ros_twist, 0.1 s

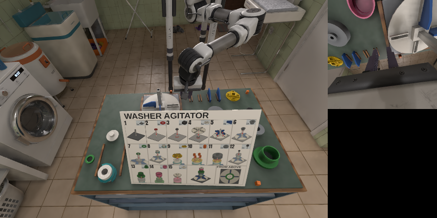R 739 -97 119, -20 0 -98, 0 -100 1, 23. Base. Camera 1216 -167 627, -62 -5 -78, 0 100 -7

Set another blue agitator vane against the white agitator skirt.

twist: {linear: {x: -0.083, y: 0.189, z: -0.024}, angular: {x: 0.00, y: 0.00, z: 0.00}}
gripper: {position: 0.023}
cmd_vel: {linear: {x: 0.000, y: 0.000}, angular: {z: 0.00}}
